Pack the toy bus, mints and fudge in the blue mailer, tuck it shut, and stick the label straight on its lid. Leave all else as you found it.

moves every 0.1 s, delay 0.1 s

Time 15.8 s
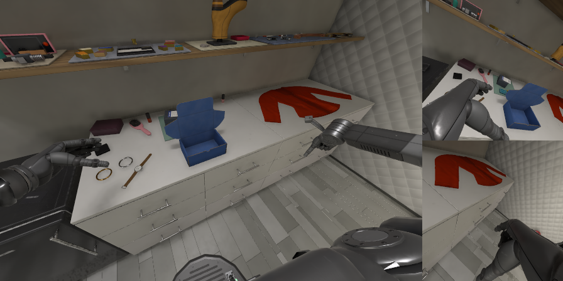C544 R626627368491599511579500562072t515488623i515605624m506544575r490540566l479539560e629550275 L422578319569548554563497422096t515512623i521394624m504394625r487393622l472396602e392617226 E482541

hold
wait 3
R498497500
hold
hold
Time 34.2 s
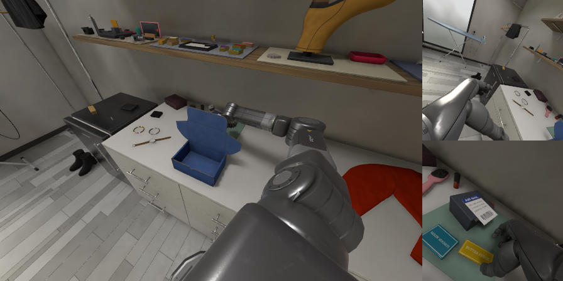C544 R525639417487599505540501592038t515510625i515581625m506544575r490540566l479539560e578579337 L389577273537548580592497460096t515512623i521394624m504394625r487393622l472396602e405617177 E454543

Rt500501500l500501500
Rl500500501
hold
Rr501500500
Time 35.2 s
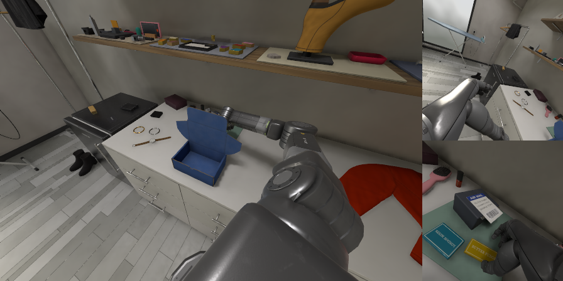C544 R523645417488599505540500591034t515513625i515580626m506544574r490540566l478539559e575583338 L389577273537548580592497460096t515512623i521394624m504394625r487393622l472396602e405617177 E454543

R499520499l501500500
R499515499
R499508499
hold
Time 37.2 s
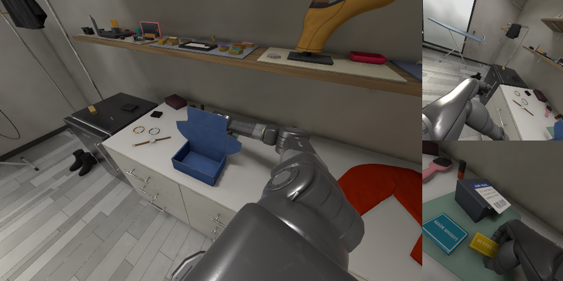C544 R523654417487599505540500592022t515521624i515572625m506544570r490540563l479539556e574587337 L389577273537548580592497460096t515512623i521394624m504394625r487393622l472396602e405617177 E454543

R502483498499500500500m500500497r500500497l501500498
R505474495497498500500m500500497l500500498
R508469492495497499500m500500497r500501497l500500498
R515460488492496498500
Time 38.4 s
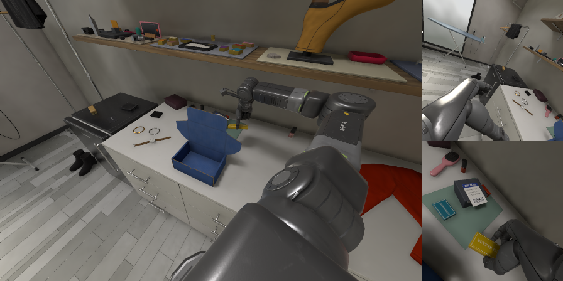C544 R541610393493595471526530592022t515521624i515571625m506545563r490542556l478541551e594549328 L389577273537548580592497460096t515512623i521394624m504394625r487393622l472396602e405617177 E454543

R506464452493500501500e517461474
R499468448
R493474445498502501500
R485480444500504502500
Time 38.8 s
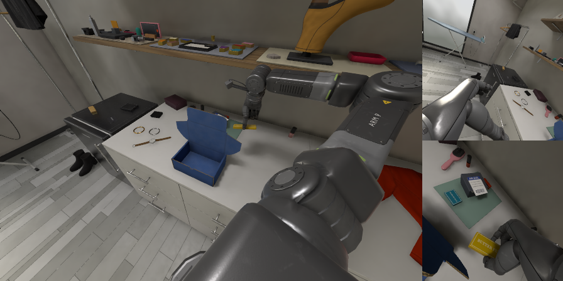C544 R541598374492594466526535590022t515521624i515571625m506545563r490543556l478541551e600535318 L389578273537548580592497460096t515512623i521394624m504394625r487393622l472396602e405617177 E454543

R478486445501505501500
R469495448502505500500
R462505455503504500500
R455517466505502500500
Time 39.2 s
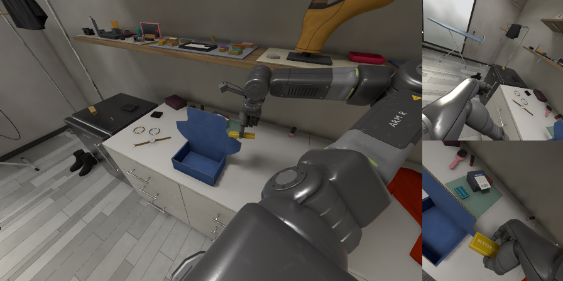C544 R532595356489595469531532589022t515521624i515571625m506545563r490543556l478541551e601531314 L389578273537548580592497460096t515512623i521394624m504394625r487393622l472396602e405617178 E454543

R452526478507500499500
R452534492510498500500
R454538502512497501500
R457541509513496502500
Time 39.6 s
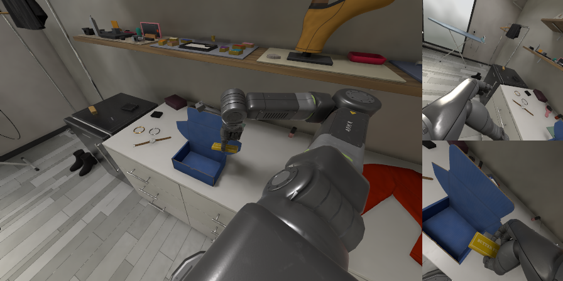C544 R513608349490598482530520593021t515521624i515571625m506545563r490543556l478541551e589562334 L389578273537548580592497460096t515512623i521394624m504394625r487393622l472396602e405617177 E454543

R461542512514496503500
R466544513514495502500e475544504
R472543512512495502500e482533499
R481536510509496501500
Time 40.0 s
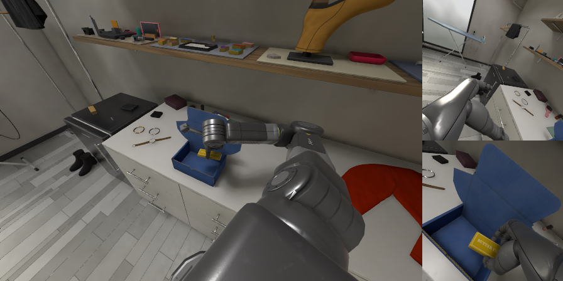C544 R499625355487599499524504597021t515521624i515571625m506545563r490543556l478541551e578584336 L389577273537548580592497460096t515512623i521394624m504394625r487393622l472396602e405617177 E454543

R490528507505497501500
R496515503t500512498
R499506500
hold
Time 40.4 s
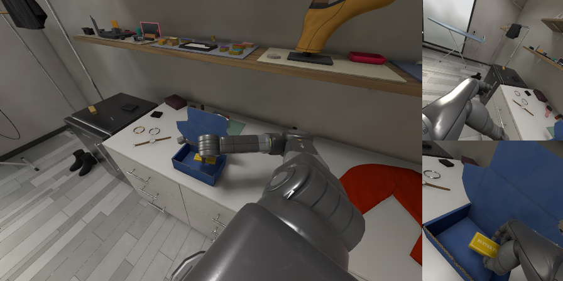C544 R496633357486599503521500598022t515521624i515570625m506545563r490543556l478541551e576588335 L389578273537548580592497460096t515512623i521394624m504394625r487393622l472396602e405617177 E454543

hold
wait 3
R500500501
hold
hold
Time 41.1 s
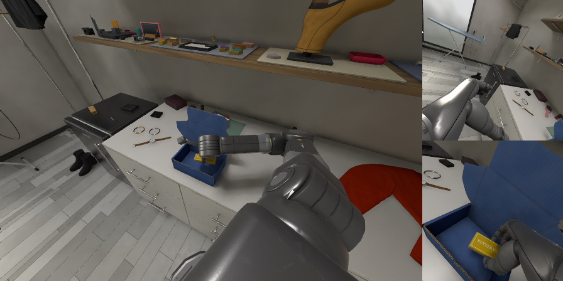C544 R497633357486599503521500598022t515521624i515570625m506545563r490543556l478541551e577588335 L389578273537548580592497460096t515512623i521394624m504394625r487393622l472396602e405617177 E454543

hold
R500509499
R500521499
R500535499
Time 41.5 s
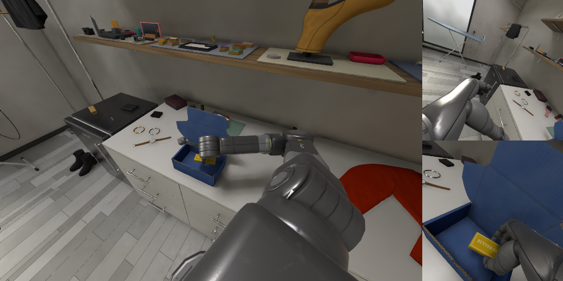C544 R497637357487599503521500598022t515521624i515570625m506545563r490543556l478541551e577589334 L389578273537548580592497460096t515512623i521394624m504394625r487393622l472396602e405617177 E454543

R500541500
R500538500
R500529500
R499520500
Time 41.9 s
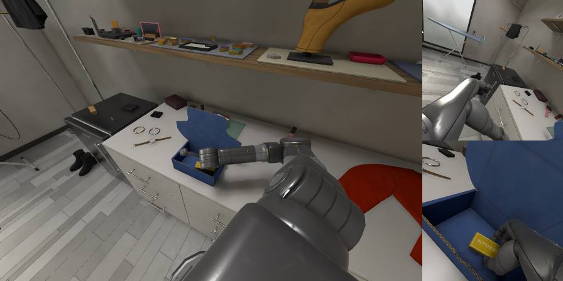C544 R497651357487599502521500598022t515521624i515570625m506545563r490543556l478541551e577594331 L389578273537548580592497460096t515512623i521394624m504394625r487393622l472396602e405617177 E454543

R499515499
hold
R500502500
R500499500
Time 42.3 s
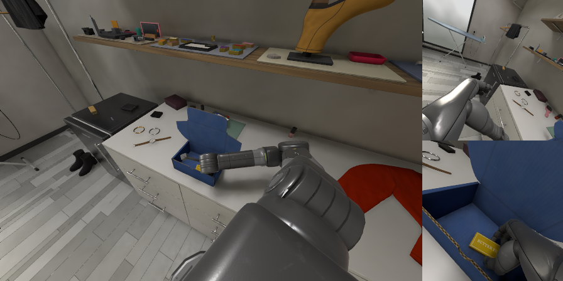C544 R497656357486599503521500598022t515521624i515570625m506545563r490543556l478541551e576596330 L389578273537548580592497460096t515512623i521394624m504394625r487393622l472396602e405617177 E454543

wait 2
R500500500t500506499i501494499
R500502500t500501500i500499500
Rt500499500i500501500
R499499499t500498500i500502500
R500491499500499500500t500498500i500502500
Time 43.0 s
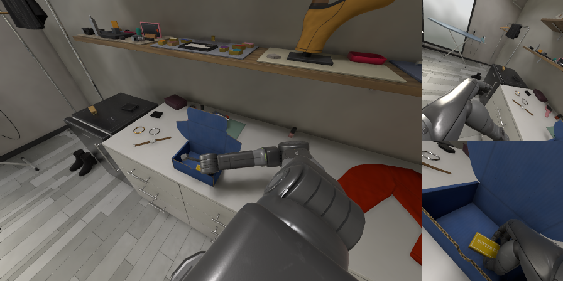C544 R497656357486599503521500598024t515519624i515572625m506545563r490543556l478541551e576596330 L389578273537548580592497460096t515512623i521394624m504394625r487393622l472396602e405617177 E454543

R501480499500498499500t500497500i500502500e503488506
R503468498499497498500t500495500i500506500m500499504r500498504l500499501e505481509
R506459496497496497500m500498507l501498505e507475510
R510452494495495496500m500499509r500498507l500499504
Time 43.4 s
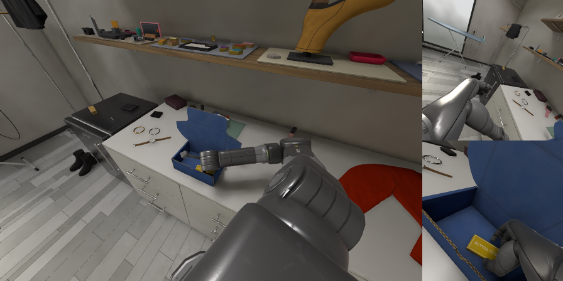C544 R498648356488599501519501598030t514516624i515577625m506544565r490542558l478541552e578590333 L389578273537548580592497460096t515512623i521394624m504394625r487393622l472396602e405617177 E454543

R515445493493493495500
R518444491492492495500m500501504l500500502
R521445490491492495500m500500503r500500502
R524446490491491495500m500500502r500500502
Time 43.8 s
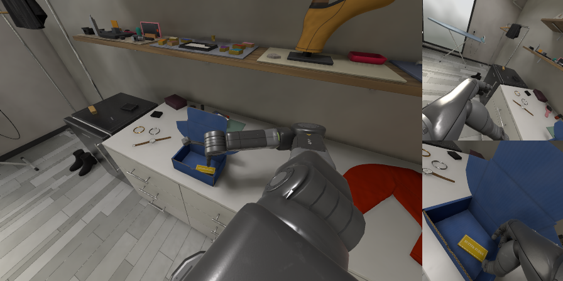C544 R503630354493600493511507599033t514514624i515579625m506543572r490541563l478540556e583578335 L389577273537548580592497460096t515512623i521394624m504394625r487393622l472396602e405617177 E454543

R527447491490490495500r500500502l501500502
R531449492490489496500r500500502
R535452495490487498500e533409458
R540460501491485501500l500500501e533413441
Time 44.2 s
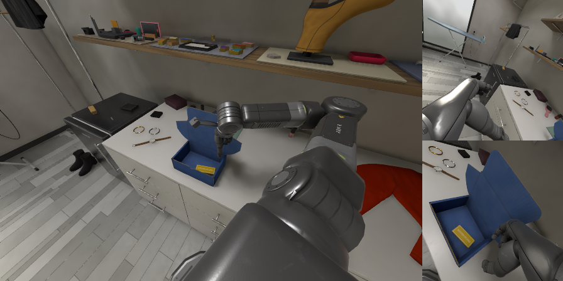C544 R515607349502598479497521598033t514514624i515579625m506543574r490541566l479540558e596543326 L389577273537548580592497460096t515512623i521394624m504394625r487393622l472396602e405617177 E454543

R544469508493484505500e530435432
R544484519496484508500l500499501
R540497529499483510500
R531511541501483509500
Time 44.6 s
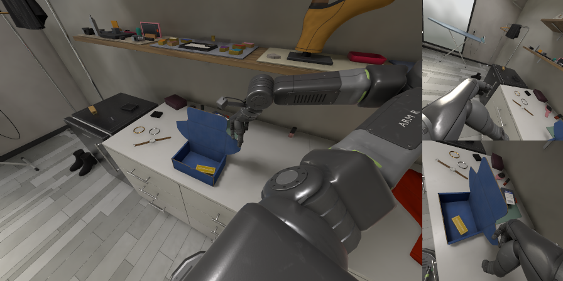C544 R532597353501596472475528593033t514514624i515579625m506543574r490541566l479539559e605526304 L389577273537547580591497460096t515512623i521394624m504394625r487393622l472396602e405617178 E454543

R521519549503483507500
R509525553504483504500
R500526553505484501500
R491526552506485499500
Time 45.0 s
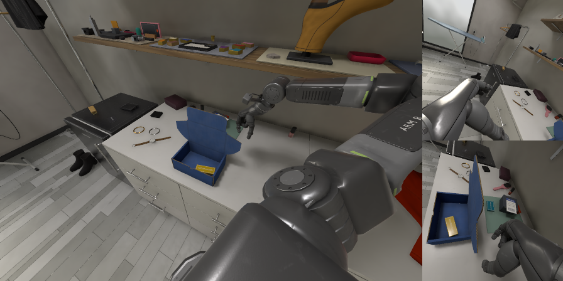C544 R539603369497597474454522586033t514514624i515579625m506543574r490541566l479539559e606532308 L389577273537548580592497460096t515512623i521394624m504394625r487393622l472396602e405617178 E454543

R485526551507486498500
R479526549508487498500
R475526547509488497500
R470526545509488497500
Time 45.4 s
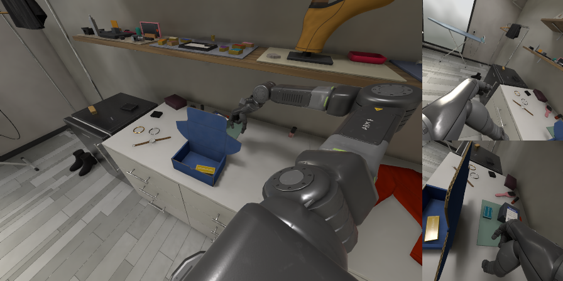C544 R535615392503599483438515577033t514514624i515579625m506543574r490541566l479539559e597549326 L389577273537548580592497460096t515512623i521394624m504394625r487393622l472396602e405617177 E454543

R466525543509489497500
R461524539509490497500
R457524535510490498500
R454523531510491498500
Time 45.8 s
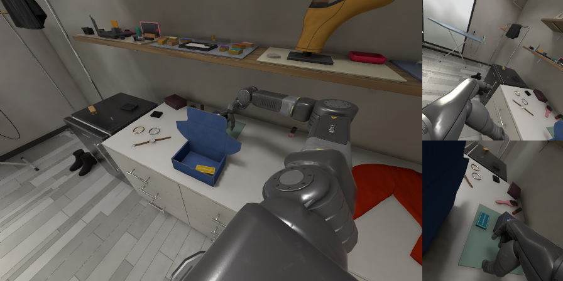C544 R524624407508599493429510569033t514514624i515579625m506543574r490541566l479539559e587562335 L389577273537548580592497460096t515512623i521394624m504394625r487393622l472396602e405617177 E454543

R453524528510491499500e456529520
R452522525509492499500
R455522521509492499500
R463520514507493499500
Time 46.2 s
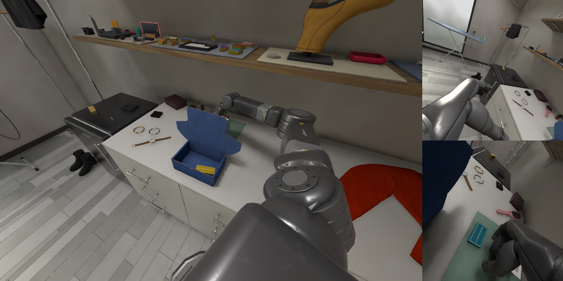C544 R507634420509599506421504561033t514514624i515579625m506543574r490541566l479539559e570574343 L389578273537548580592497460096t515512623i521394624m504394625r487393622l472396602e405617177 E454543

R474516509506495499500
R486508504
R494503500502499500500
hold
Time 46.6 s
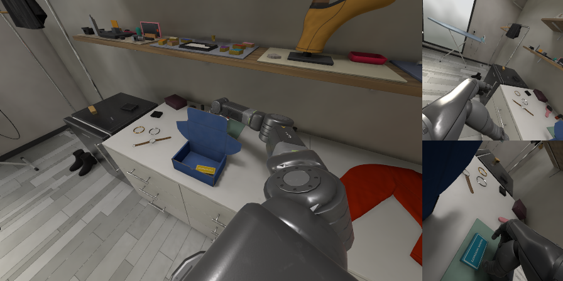C544 R496641425510598514417501555033t514514624i515579625m506543574r490541566l479539559e559580345 L389578273537548580592497460096t515512623i521394624m504394625r487393622l472396602e405617177 E454543

hold
R500498499
hold
R500498499
hold
R500497498
hold
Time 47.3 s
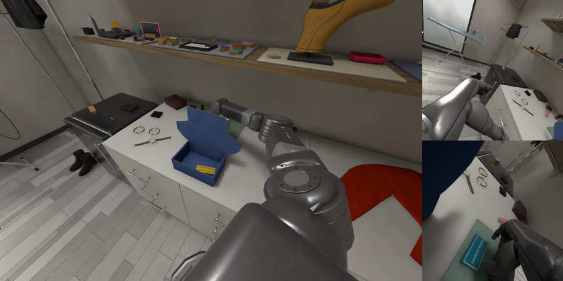C544 R496641425510598515417500555033t514514624i515579625m506543574r490541566l479539559e559580345 L389578273537548580592497460096t515512623i521394624m504394625r487393622l472396602e405617177 E454543

hold
R500499499
hold
R500500499t501496500i501505500
R499502499t501490500i501511500
R499504499t500485500i500516500
